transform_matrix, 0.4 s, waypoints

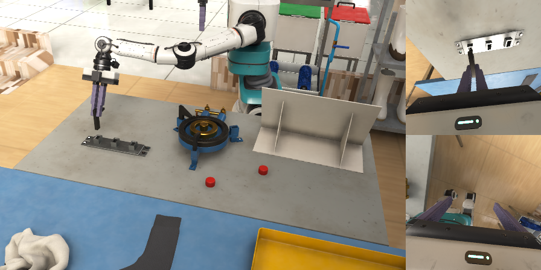R 265 -150 1091, 0 0 -100, 0 -100 0, 128. L 638 503 938, 11 45 -89, -97 23 -1, 12. Base. Camera 197 1797 1722, 2 -83 -55, -100 -4 3
right matrix: 1.000 0.000 -0.001 0.265 0.000 -1.000 0.000 -0.150 -0.001 0.000 -1.000 1.091; gripper: 0.128
left matrix: -0.199 -0.974 0.110 0.638 -0.866 0.227 0.446 0.503 -0.459 -0.006 -0.888 0.938; gripper: 0.012
base: 0.000 0.000 0.000

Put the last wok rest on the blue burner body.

right matrix: 1.000 0.000 0.000 0.265 0.000 -1.000 0.000 -0.150 0.000 0.000 -1.000 1.091
left matrix: -0.199 -0.974 0.106 0.570 -0.866 0.225 0.446 0.532 -0.458 -0.004 -0.889 0.973; gripper: 0.000
